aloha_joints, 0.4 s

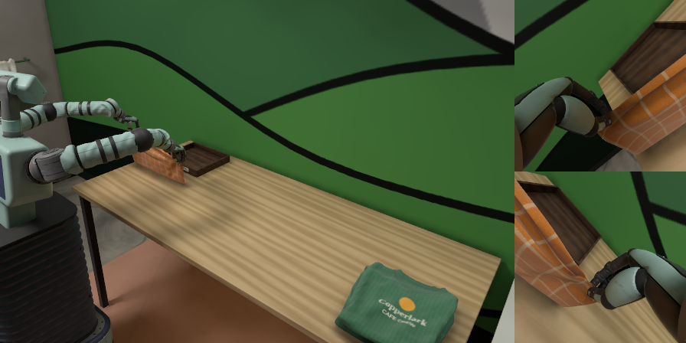R joints 101 51 -104 80 -132 48 -120, 680 -179 144, 13 1 -99, 99 2 13, 0, tips 14 34 103, 18 46 105, 4 45 104. L joints 85 49 -65 82 73 -79 80, 677 161 202, 14 1 -99, -99 -2 -14, 0, tips 12 -35 103, 17 -46 105, 3 -47 104. Torso joints 230. Base. Camera -495 -1585 1020, 70 55 -45, 63 -78 3
[1.485, 0.858, -1.128, 1.423, 1.273, -1.371, 1.395, 0.00, 0.012, -0.035, 0.103, 0.017, -0.046, 0.105, 0.003, -0.047, 0.104, 1.770, 0.898, -1.811, 1.402, -2.304, 0.830, -2.095, 0.00, 0.014, 0.034, 0.103, 0.018, 0.046, 0.105, 0.004, 0.045, 0.104, 0.230, 0.000, 0.000, 0.000]

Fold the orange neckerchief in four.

[1.476, 0.867, -1.128, 1.446, 1.283, -1.381, 1.407, 0.00, 0.014, -0.051, 0.096, 0.017, -0.034, 0.100, 0.004, -0.042, 0.102, 1.769, 0.905, -1.815, 1.425, -2.317, 0.840, -2.082, 0.00, 0.015, 0.048, 0.096, 0.017, 0.035, 0.100, 0.004, 0.042, 0.102, 0.230, 0.000, 0.000, 0.000]
